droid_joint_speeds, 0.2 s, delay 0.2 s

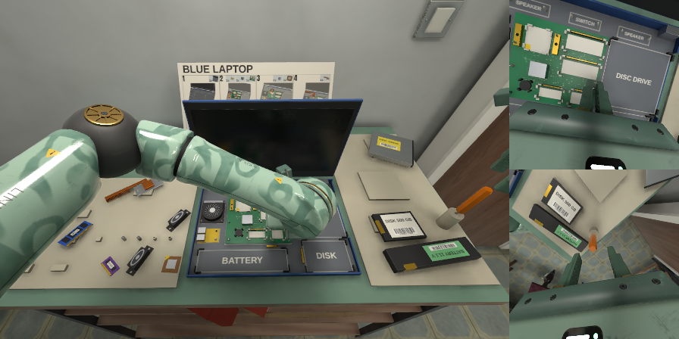R joints 116 81 -102 101 132 -116 -1, 422 -476 190, 1 0 -100, 86 -50 1, 48. L joints 94 -5 -111 96 87 -91 138, 424 -83 27, 40 0 -91, 0 -100 0, 6. Torso joints 323. Base. Head -1 47. Camera 151 -1 509, 68 -1 -73, -1 -100 0

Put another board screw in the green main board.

[0.00, 0.00, 0.00, 0.01, 0.00, 0.00, 0.01, 0.56, 0.01, 0.00, 0.01, 0.02, 0.01, -0.01, 0.01, 0.89, 0.000, 0.000, 0.000, 0.00, 0.00, 0.00]
